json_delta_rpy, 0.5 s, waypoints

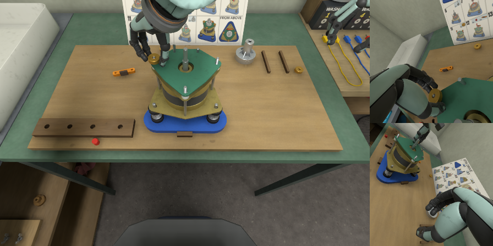R 496 -304 1025, 1 0 -100, 59 81 0, 33, tips 12 17 104, 20 62 105, 5 62 105. L 501 62 984, -1 0 -100, -55 -83 1, 27, tips 13 -20 104, 20 -59 106, 5 -59 105. Base. Head 0 46. Camera 203 -2 1238, 49 0 -87, 0 -100 0

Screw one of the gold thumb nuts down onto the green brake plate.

{"right": {"position": {"x": 0.0, "y": 0.6, "z": 0.5}, "rotation": {"roll": 0.1, "pitch": 0.0, "yaw": 0.0}, "thumb": {"thumb_x": 0.1, "thumb_y": -0.1, "thumb_z": 0.0}, "index": {"index_x": 0.0, "index_y": -0.1, "index_z": -0.2}}, "left": {"position": {"x": 0.6, "y": 0.4, "z": 0.9}, "rotation": {"roll": 0.5, "pitch": -0.8, "yaw": 17.9}, "grip": 0.08, "thumb": {"thumb_x": 0.1, "thumb_y": -0.2, "thumb_z": 1.1}, "index": {"index_x": 0.0, "index_y": 9.0, "index_z": 0.1}, "middle": {"middle_x": 0.0, "middle_y": 7.3, "middle_z": 0.1}}}
